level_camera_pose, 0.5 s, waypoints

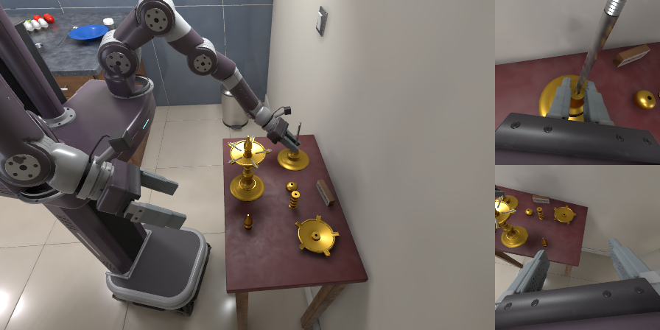R -137 415 280, 77 63 10, 34 -28 -90, 94. L 197 719 758, 75 60 -27, -33 -1 -94, 23. Base. Camera 795, 1 74 67, 100 -1 0
R466604320577563510534472410094 L549680439575560473467499406023 B500500500

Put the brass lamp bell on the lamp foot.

L549680439575560473466499406050
